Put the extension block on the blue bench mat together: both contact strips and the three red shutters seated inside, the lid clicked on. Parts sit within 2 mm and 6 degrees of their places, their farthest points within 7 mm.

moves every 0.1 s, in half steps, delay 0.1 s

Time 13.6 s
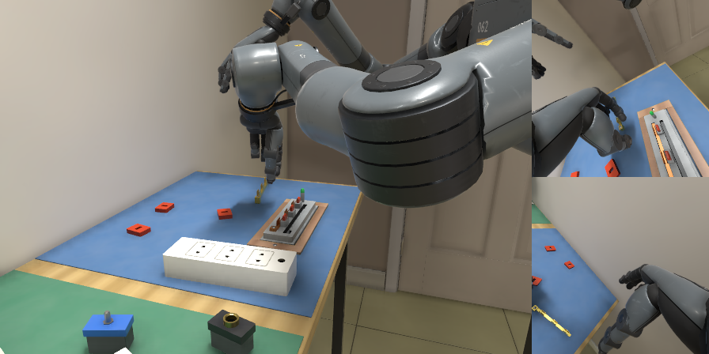C518 R492514477499600499400499509096t517487622i529606623m506607625r482607621e581517513 L502551433501600499495500400014t517475624i525433625m506456575r487460567e525512328

L481504607501488502500
L482510596503488501500
L487522565503492501500
L493532531501496502500
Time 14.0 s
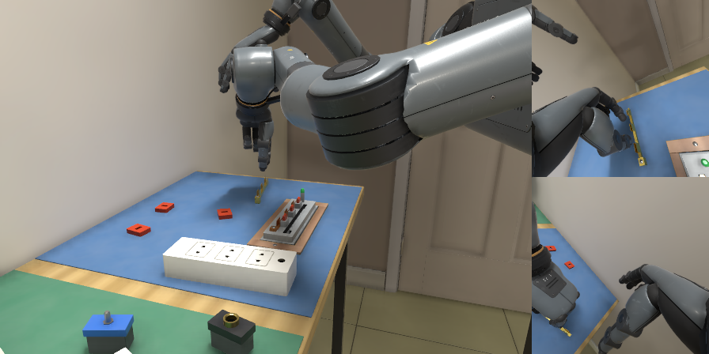C518 R492514477499600499400499509096t517487622i529606623m506607625r482607621e581517513 L498553454501600500504500400014t517475624i525433625m506456575r487460567e524511347

L496524508
L500510500
hold
hold
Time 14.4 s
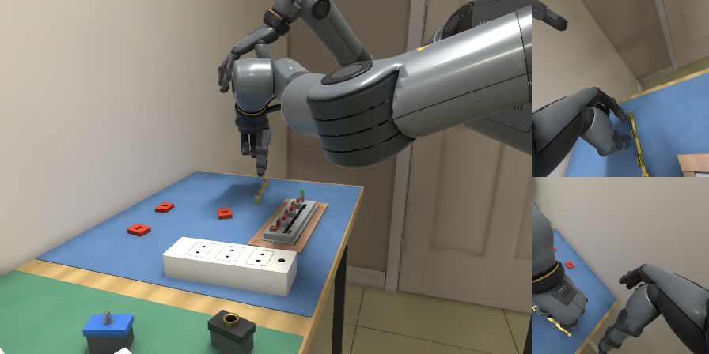C518 R492513476499600499400499509096t517487622i529606623m506607625r482607621e581517513 L497557457500600500504500400014t517475624i525433625m506456575r487460567e524512348

L500512500
L499524498
L499530498
L500530500501498502500
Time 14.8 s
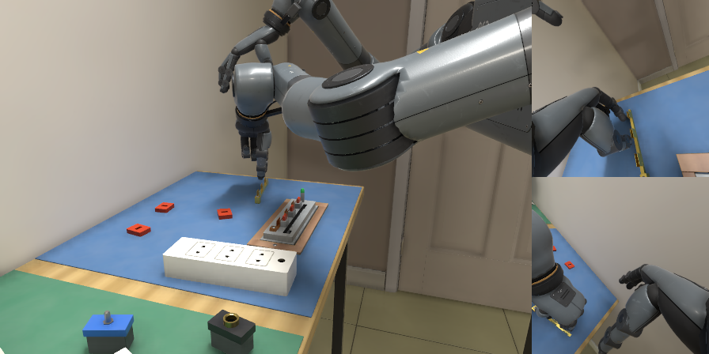C518 R492513476499600499400499509096t517487622i529606623m506607625r482607621e581517513 L497560456500600500504500400014t517475624i525433625m506456575r487460567e525514348

L502528499
L502520499
L500510500
hold
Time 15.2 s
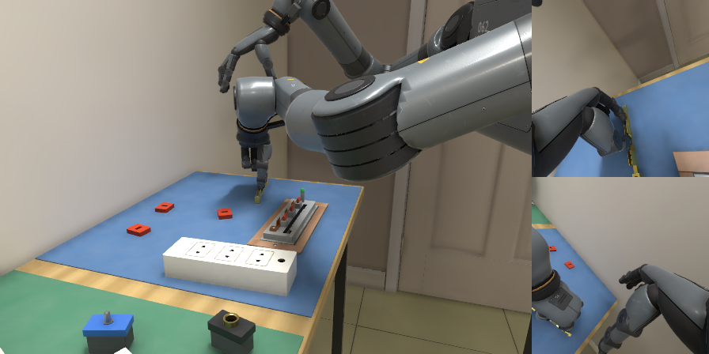C518 R492513476499600499400499509096t517487622i529606623m506607625r482607621e581517513 L497565456499600500505500400014t517475624i525433625m506456575r487460567e526516348

hold
hold
L502500499t500495500i500504500
L502502499
Lt500495500i500504500
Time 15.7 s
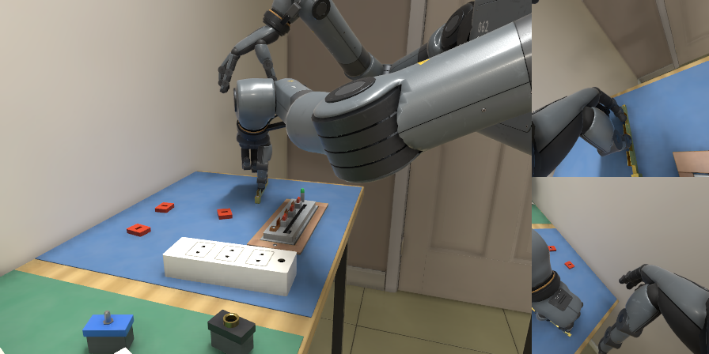C518 R492513476499600499400499509096t517487622i529606623m506607625r482607621e581517513 L498565456499600500505500400009t517472624i525435625m506456575r487460567e526516348

Lt500496500i500504500
Lt500501500i500504500
Li500504500
Lt500497499i500502499
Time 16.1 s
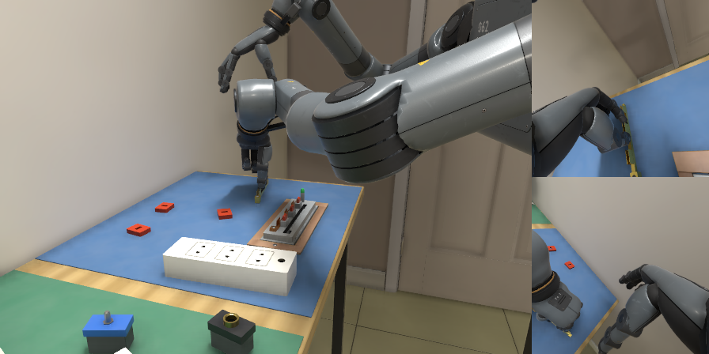C518 R492513476499600499400499509096t517487622i529606623m506607625r482607621e581517513 L498565457499600500505500400007t517471624i525439625m506456575r487460567e526516348

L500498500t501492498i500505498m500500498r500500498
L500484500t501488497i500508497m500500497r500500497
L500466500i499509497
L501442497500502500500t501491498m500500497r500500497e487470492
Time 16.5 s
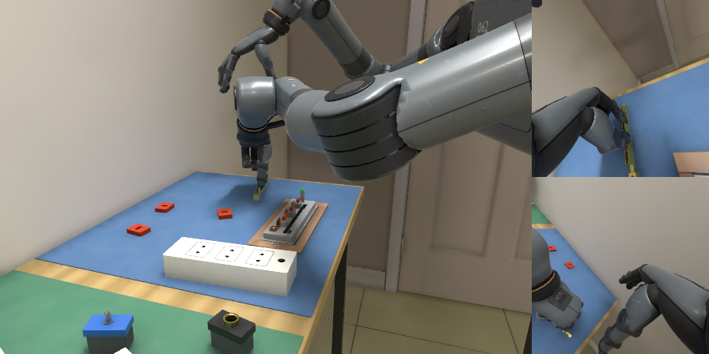C518 R492514476499600499400499509096t517487622i529606623m506607625r482607621e581517513 L497562457499600500505500400004t516468623i525440624m506456573r487460564e525515348

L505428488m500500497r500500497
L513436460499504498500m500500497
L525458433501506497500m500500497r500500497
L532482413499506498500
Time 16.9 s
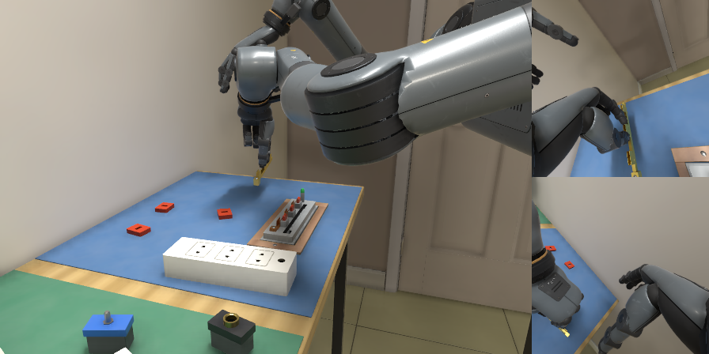C518 R492514477499600499400499509096t517487622i529606623m506607625r482607621e581518513 L500550449500600500502500400000t517463622i524445623m506456569r487460561e523510339

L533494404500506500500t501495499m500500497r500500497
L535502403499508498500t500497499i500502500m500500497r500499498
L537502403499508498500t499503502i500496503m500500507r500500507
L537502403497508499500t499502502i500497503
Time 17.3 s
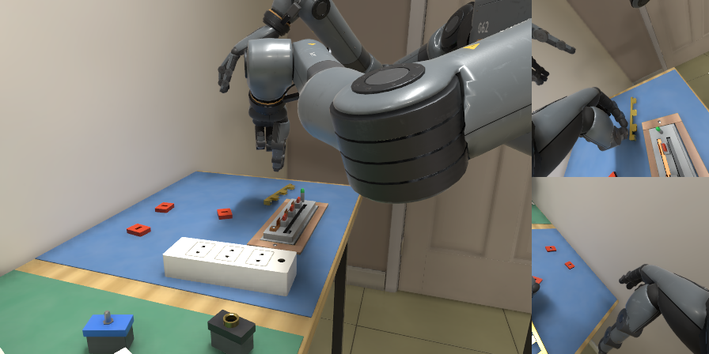C518 R492513476499600499400499509096t517487622i529606623m506607625r482607621e581518513 L508549429500600501498501400000t517461622i524447623m506456567r487460559e527512319

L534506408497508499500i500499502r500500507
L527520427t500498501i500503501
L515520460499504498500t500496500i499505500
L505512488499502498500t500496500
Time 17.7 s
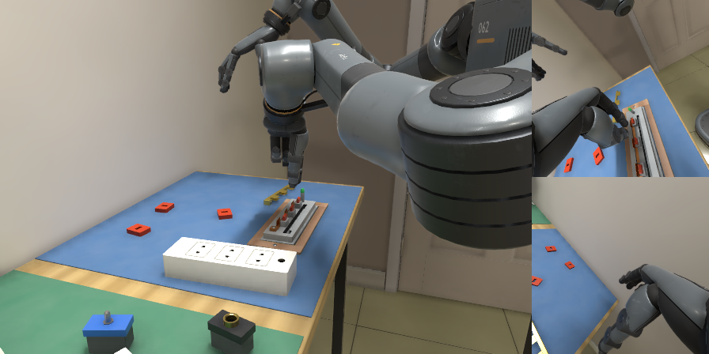C518 R492513476499600499400499509096t517487622i529606623m506607625r482607621e581518513 L513551413500600500493500400000t517461624i524446626m506456575r487460566e534513305

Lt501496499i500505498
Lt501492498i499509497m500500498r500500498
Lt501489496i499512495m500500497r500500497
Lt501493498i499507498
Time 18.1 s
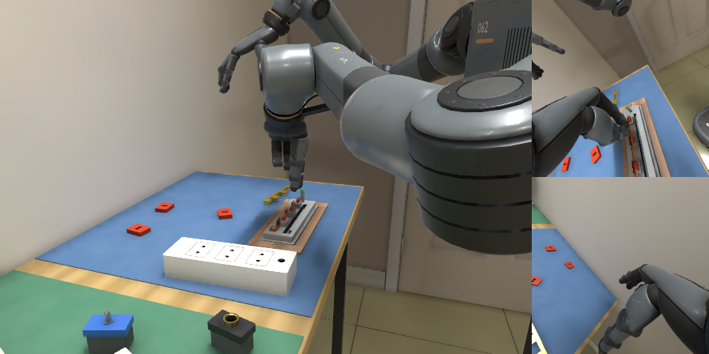C518 R492514476499600499400499509096t517487622i529606623m506607625r482607621e581518513 L513552414500600500493500400000t516459623i524449625m506456573r487460565e534513305

Lt501501500i500497501
Lt500520503i502475504m500500501
Lt500542502i503461502m500500502r500500502
Lt501543500i505451497m500500503r500500503
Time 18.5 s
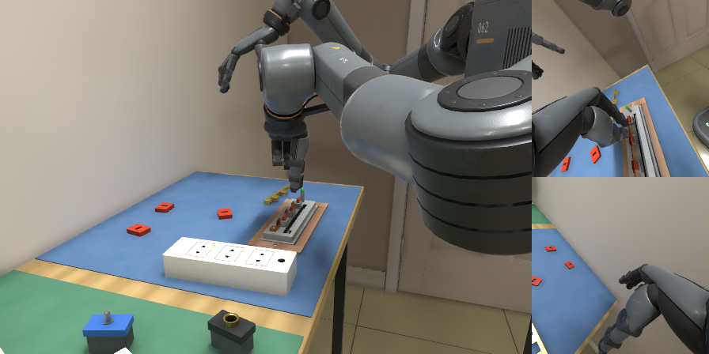C518 R492513476499600499400499509096t517487622i529606623m506607625r482607621e581518513 L513552414500600500493500400015t516475626i525430629m506456573r487460564e534513305

Lt502534497
Lt501521495
Li501490497
hold
